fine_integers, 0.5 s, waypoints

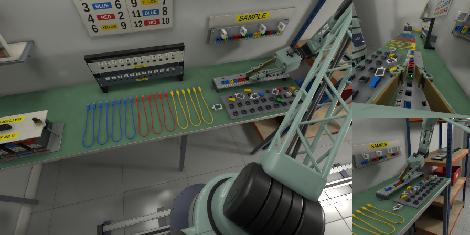R 666 -409 920, 0 92 -39, 100 0 0, 31. Base. Camera 48 195 1579, 53 -12 -84, -22 -98 0
66575,-40912,92011,-14962,-14963,-9947,3080,0,0,0

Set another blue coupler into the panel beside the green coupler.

66652,-42613,93365,-15609,-14498,-9731,2570,0,-10,0
